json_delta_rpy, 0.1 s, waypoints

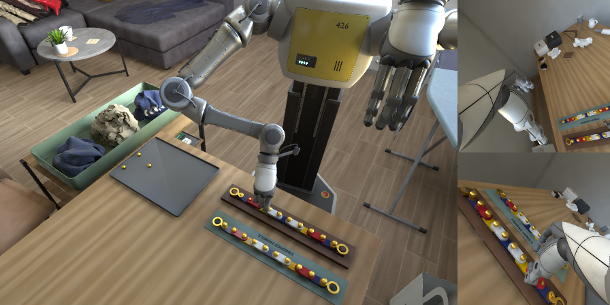R 495 -48 69, 0 0 -100, 99 15 0, 14, tips 16 29 122, 18 73 124, 7 47 80, -11 44 71. L 581 130 582, 0 0 -100, -100 0 0, 104, tips 9 10 133, 25 -112 135, 6 -113 135, -11 -113 131. Base. Camera 1056 45 863, -66 -27 -71, -37 93 -1

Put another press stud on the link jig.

{"right": {"position": {"x": -5.2, "y": -59.4, "z": 11.3}, "rotation": {"roll": 0.0, "pitch": 0.1, "yaw": 0.0}, "grip": 0.15, "thumb": {"thumb_x": 0.0, "thumb_y": -1.7, "thumb_z": 0.1}, "index": {"index_x": -0.2, "index_y": 0.7, "index_z": 0.0}, "middle": {"middle_x": 0.0, "middle_y": 0.0, "middle_z": 0.1}, "ring": {"ring_x": 0.0, "ring_y": 0.2, "ring_z": 0.3}}, "left": {"position": {"x": 0.1, "y": -0.9, "z": 0.3}, "rotation": {"roll": 0.1, "pitch": -0.1, "yaw": 0.0}}}
